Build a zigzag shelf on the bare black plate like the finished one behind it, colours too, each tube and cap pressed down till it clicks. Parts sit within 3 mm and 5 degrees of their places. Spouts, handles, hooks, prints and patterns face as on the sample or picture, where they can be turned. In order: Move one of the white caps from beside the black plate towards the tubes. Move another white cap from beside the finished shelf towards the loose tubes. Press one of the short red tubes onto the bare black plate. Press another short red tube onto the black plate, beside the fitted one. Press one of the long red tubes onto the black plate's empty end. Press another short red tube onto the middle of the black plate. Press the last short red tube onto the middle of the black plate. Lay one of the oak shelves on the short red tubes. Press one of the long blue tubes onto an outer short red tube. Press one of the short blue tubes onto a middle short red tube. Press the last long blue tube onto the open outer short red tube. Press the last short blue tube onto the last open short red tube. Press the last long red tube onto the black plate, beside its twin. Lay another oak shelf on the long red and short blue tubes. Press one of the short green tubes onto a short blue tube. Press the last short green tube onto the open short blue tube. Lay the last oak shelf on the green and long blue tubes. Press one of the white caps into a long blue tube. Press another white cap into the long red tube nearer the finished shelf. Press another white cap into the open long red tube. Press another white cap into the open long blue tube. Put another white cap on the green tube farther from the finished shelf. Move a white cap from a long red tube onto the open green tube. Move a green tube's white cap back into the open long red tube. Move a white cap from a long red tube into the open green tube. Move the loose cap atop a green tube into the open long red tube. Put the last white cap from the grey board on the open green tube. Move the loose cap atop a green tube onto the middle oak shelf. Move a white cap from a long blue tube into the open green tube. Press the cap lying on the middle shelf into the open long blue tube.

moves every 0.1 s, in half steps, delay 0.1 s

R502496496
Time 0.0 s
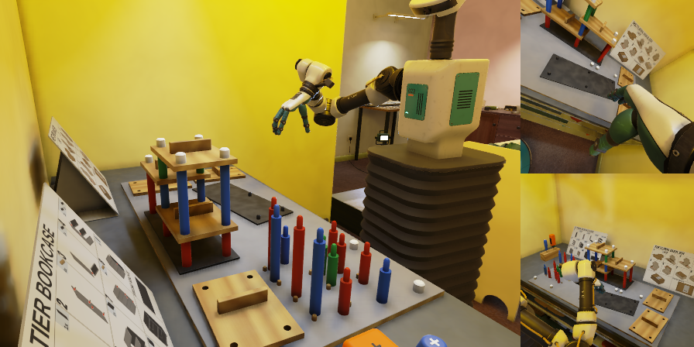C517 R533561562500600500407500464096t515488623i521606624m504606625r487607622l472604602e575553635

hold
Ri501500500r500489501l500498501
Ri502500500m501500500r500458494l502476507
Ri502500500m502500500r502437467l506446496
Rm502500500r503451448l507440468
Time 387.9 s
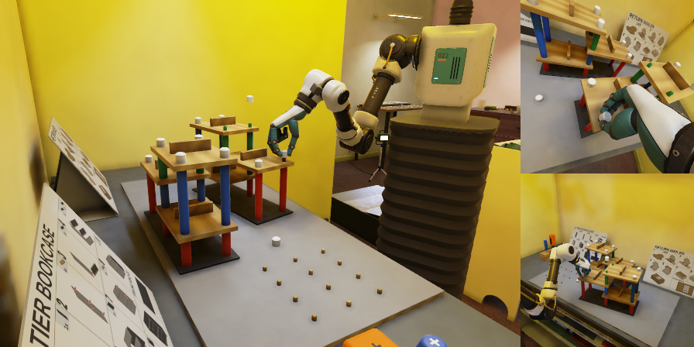C517 R521566502503599485400504503011t514534624i524559625m506562625r490543556l478542551e589566555

R505486494524500506500t503522492i498490497m500488495
R504492497514500503500
R503496499
hold
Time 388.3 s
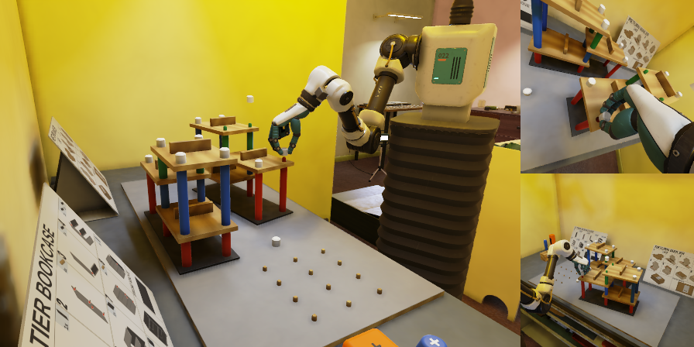C517 R521564501500600500400501503011t514534624i524559625m506562626r490543556l478542551e592563545

hold
R503486499
R503476499
R502464501
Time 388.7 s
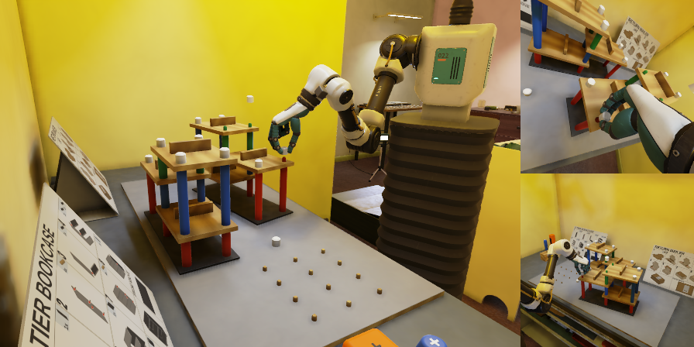C517 R521563501500600499400500503011t514534624i524559625m506562626r490543556l478542551e592563544

R495456504
R473452508501500503500t504521492
R451454515
R432460523
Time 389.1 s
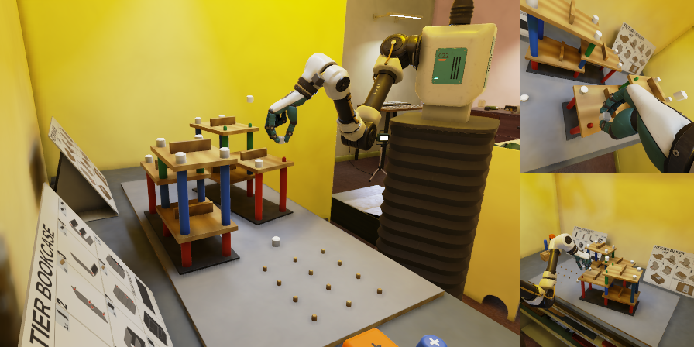C517 R517554502499600500400499503011t514534624i524559625m506562625r490543556l478542551e587559542

R419464530500498500500
R414468534
R413470536
R415472537497500501500
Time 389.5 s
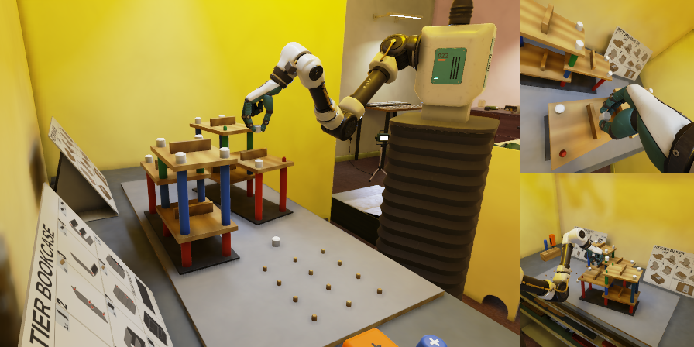C517 R499548508500600500400500502011t515534624i524559625m506562625r490543556l478542551e571551548

R418472536495498502500
R427480532490498502500
R440488527489500503500
R460494520492500503500
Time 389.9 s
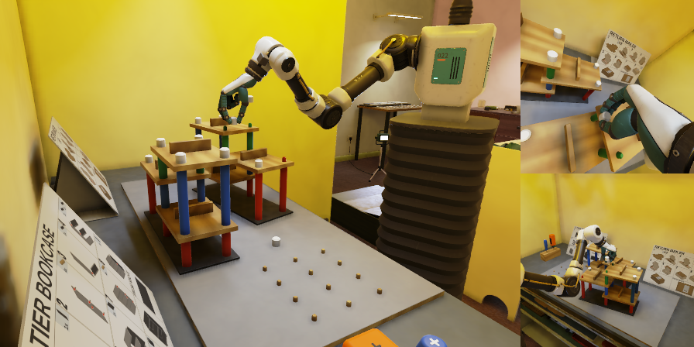C517 R482544515500600495400500501011t515534624i524559625m506562625r490543556l478542551e560542556

R477498510495500502500
R491498504
hold
R504496500499500502500
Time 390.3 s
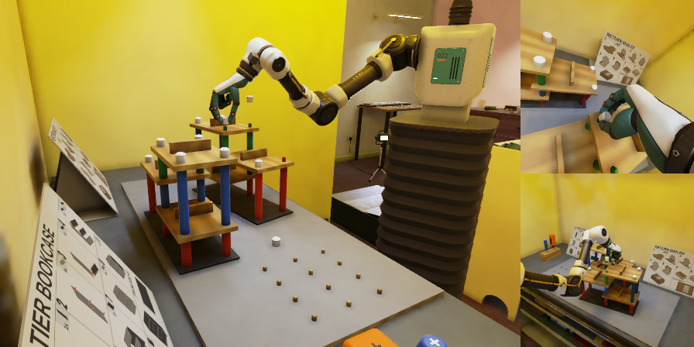C517 R476544517499600492400500501011t515534624i524559625m506562625r490543556l478542551e557540560

hold
R504496502
hold
hold
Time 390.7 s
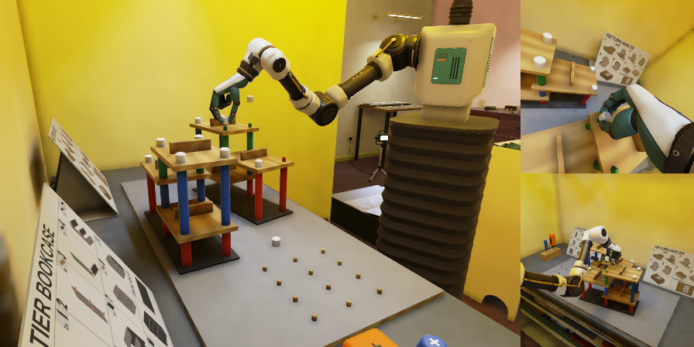C517 R477544517499600491400499501011t515534624i524559625m506562625r490543556l478542551e557540560

hold
R504498502501502503500t505523491i497488495m499486493
R504502502500502504500
R504508502
R504512502
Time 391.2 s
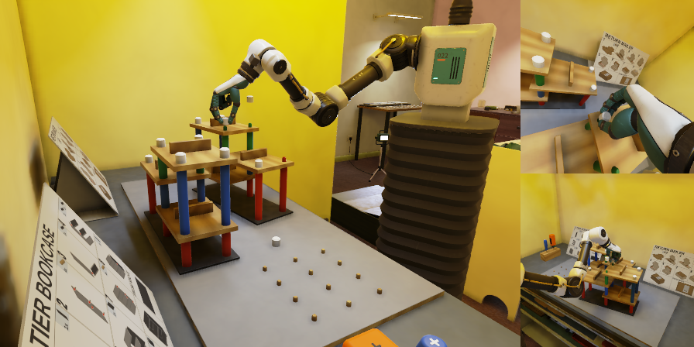C517 R477545517497600492400497502011t517534624i523560625m506561624r490543556l478542551e557541561

R504514500t501521493i498489496m500490496
R503512499t499517495i498491497m500492497
Rt499517494
Ri499492497
